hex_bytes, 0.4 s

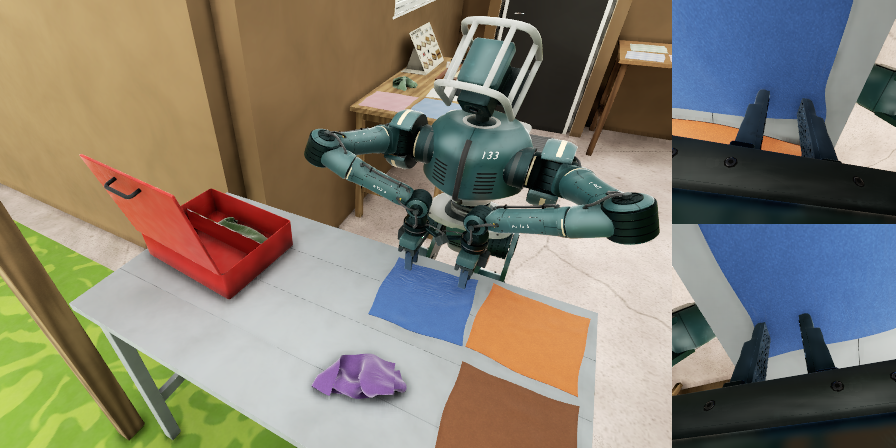R 205 793 855, 0 100 0, -54 0 -84, 30. L 342 794 779, 0 100 1, 54 -1 84, 29. Base. Camera 833, -1 60 80, 100 2 0

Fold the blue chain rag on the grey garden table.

802A3C76C8097FE7FE74680C5B276780080080074A800800800
